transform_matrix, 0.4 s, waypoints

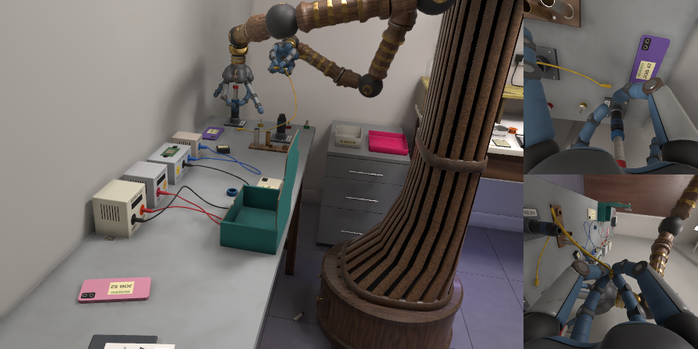R 572 -187 1079, 6 98 -20, 64 12 76, 10, tips 0 -13 178, 15 1 179, 1 16 178, -14 -1 178. L 726 -112 917, -1 0 -100, 62 79 -1, 17, tips 0 19 163, 146 0 158, 0 -18 162, -146 0 158. Base. Camera 350 1720 1465, 13 -90 -42, -99 -16 5
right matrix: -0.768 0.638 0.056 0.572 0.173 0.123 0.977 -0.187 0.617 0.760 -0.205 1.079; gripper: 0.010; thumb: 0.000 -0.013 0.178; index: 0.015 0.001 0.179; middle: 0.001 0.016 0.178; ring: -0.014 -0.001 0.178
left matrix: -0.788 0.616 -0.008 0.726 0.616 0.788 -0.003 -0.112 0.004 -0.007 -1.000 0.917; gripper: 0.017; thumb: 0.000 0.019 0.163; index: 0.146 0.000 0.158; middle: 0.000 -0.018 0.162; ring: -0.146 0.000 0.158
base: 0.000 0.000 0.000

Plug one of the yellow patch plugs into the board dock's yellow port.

right matrix: -0.768 0.638 0.055 0.572 0.177 0.129 0.976 -0.190 0.616 0.759 -0.212 1.077; gripper: 0.000; thumb: 0.000 0.006 0.166; index: -0.014 0.000 0.159; middle: 0.000 -0.013 0.159; ring: 0.013 0.000 0.159
left matrix: -0.788 0.615 -0.003 0.725 0.615 0.788 -0.004 -0.113 0.000 -0.005 -1.000 0.911; middle: 0.000 -0.019 0.162; ring: -0.145 0.000 0.158
